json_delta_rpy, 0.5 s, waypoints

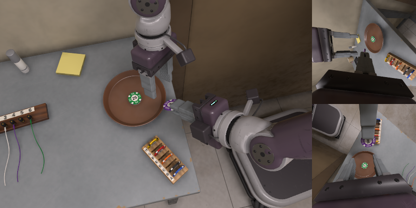R 569 -180 167, 5 26 -97, 81 55 19, 52. L 547 -107 171, 45 -73 -52, -5 56 -83, 2. Camera 651 114 727, -10 -40 -91, -95 32 -4

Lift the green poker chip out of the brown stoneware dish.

{"right": {"position": {"x": 34.5, "y": -34.9, "z": -65.6}, "rotation": {"roll": -11.9, "pitch": -3.8, "yaw": 30.9}}, "left": {"position": {"x": 28.8, "y": 26.9, "z": -41.6}, "rotation": {"roll": 31.0, "pitch": 2.2, "yaw": 11.4}, "grip": 0.00}}
